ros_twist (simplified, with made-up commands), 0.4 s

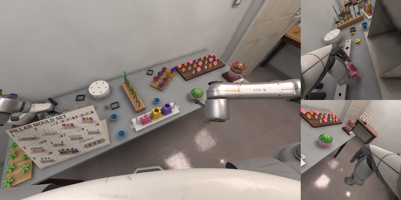R 383 -350 201, 0 0 -100, 50 -87 0, 36, tips 13 15 134, 16 86 136, 7 47 80, -11 43 71. L 533 562 68, -20 -4 -98, -57 82 8, 36, tips 13 -14 134, 16 -86 136, 7 -47 80, -11 -44 71. Base. Head -6 55. Camera 127 -6 784, 56 -6 -82, -11 -99 0

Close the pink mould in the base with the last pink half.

right_twist: {linear: {x: 0.000, y: 0.000, z: 0.000}, angular: {x: 0.00, y: 0.00, z: 0.00}}
right_gripper: {position: 0.036}
right_thumb: {thumb_x: 0.000, thumb_y: 0.000, thumb_z: 0.000}
right_index: {index_x: 0.000, index_y: 0.000, index_z: 0.000}
right_middle: {middle_x: 0.000, middle_y: 0.000, middle_z: 0.000}
right_ring: {ring_x: 0.000, ring_y: 0.000, ring_z: 0.000}
left_twist: {linear: {x: 0.000, y: 0.000, z: 0.000}, angular: {x: 0.00, y: 0.00, z: 0.00}}
left_gripper: {position: 0.030}
left_thumb: {thumb_x: 0.000, thumb_y: -0.002, thumb_z: 0.000}
left_index: {index_x: 0.000, index_y: 0.019, index_z: 0.000}
left_middle: {middle_x: 0.000, middle_y: 0.000, middle_z: 0.000}
left_ring: {ring_x: 0.000, ring_y: 0.000, ring_z: 0.000}
cmd_vel: {linear: {x: 0.000, y: 0.000}, angular: {z: 0.000}}
head: {pan: 0.00, tilt: 0.00}
